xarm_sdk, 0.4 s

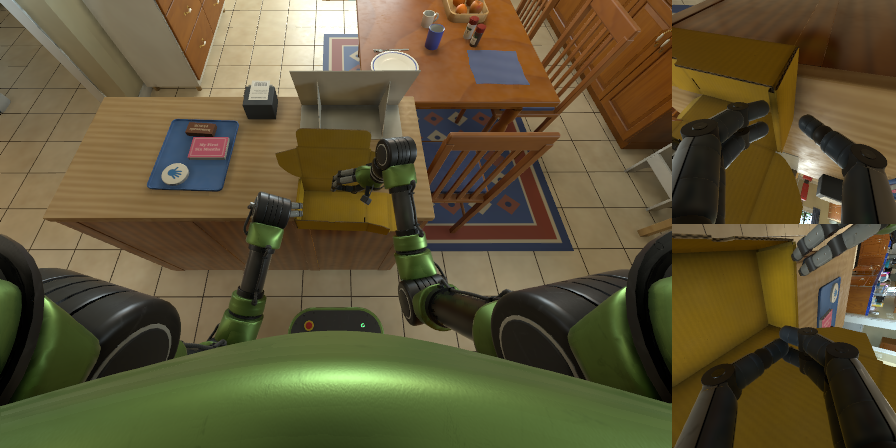R 519 -4 961, 14 80 -58, 3 59 81, 0, tips 0 -4 142, 12 4 147, -12 4 147. L 463 142 915, 45 -31 -84, 14 95 -27, 28, tips 0 23 145, 12 -22 146, -12 -22 146. Base. Head 0 66. Camera 92 0 1635, 41 0 -91, 0 -100 0
right.set_servo_cartesian([519.3, -4.3, 961.4, 125.7, 3.4, 172.8])
right.set_gripper_position(0)
right.move_thumb(0.0, -4.4, 142.2)
right.move_index(11.5, 4.4, 147.2)
right.move_middle(-11.5, 4.1, 146.8)
left.set_servo_cartesian([463.1, 141.8, 914.7, -161.9, 27.9, -179.5])
left.set_gripper_position(190)
left.move_thumb(0.0, 23.0, 145.0)
left.move_index(11.5, -22.4, 146.5)
left.move_middle(-11.5, -22.1, 146.4)
base.move(0.0, 0.0, 0.0)
head.move(-0.2, 65.9)

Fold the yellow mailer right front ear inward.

right.set_servo_cartesian([518.4, -5.2, 960.7, 125.7, 3.4, 172.8])
right.move_thumb(0.0, -4.4, 143.0)
right.move_index(11.5, 3.6, 147.0)
right.move_middle(-11.5, 3.1, 146.7)
left.set_servo_cartesian([462.0, 142.1, 915.5, -161.9, 27.9, -179.6])
left.set_gripper_position(165)
left.move_thumb(0.0, 21.0, 145.0)
left.move_index(11.5, -19.3, 146.5)
left.move_middle(-11.5, -19.1, 146.4)
